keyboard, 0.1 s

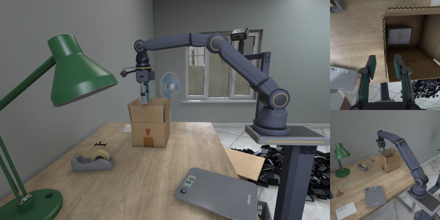R -92 138 764, 1 100 7, 14 -7 99, 38. Camera 1261, -1 24 97, 100 3 0

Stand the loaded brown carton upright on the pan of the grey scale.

> f7
